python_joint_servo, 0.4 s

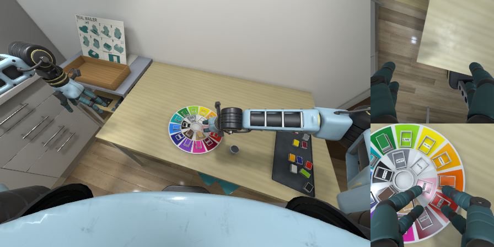R joints 79 47 -105 124 -135 69 -10, 439 -115 80, 41 7 -91, 16 -99 -1, 29, tips 19 -23 131, 19 23 131, -19 23 131, -19 -23 131. L joints 107 81 -108 98 -88 88 -73, 439 444 195, 0 0 -100, 0 -100 0, 112, tips 19 66 131, 19 -66 131, -19 -66 131, -19 66 131. Torso joints 679. Base. Camera 122 5 611, 52 3 -85, 5 -100 0
right.servo_j([1.376, 0.812, -1.837, 2.162, -2.362, 1.199, -0.182])
right.gripper.move(0.029)
right.move_thumb(0.019, -0.023, 0.131)
right.move_index(0.019, 0.023, 0.131)
right.move_middle(-0.019, 0.023, 0.131)
right.move_ring(-0.019, -0.023, 0.131)
left.servo_j([1.865, 1.420, -1.888, 1.717, -1.531, 1.538, -1.281])
left.gripper.move(0.112)
left.move_thumb(0.019, 0.066, 0.131)
left.move_index(0.019, -0.066, 0.131)
left.move_middle(-0.019, -0.066, 0.131)
left.move_ring(-0.019, 0.066, 0.131)
torso.move(0.679)
base.move(0.000, 0.000, 0.000)

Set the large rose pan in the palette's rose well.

right.servo_j([1.366, 1.073, -1.797, 2.186, -2.349, 1.288, 0.033])
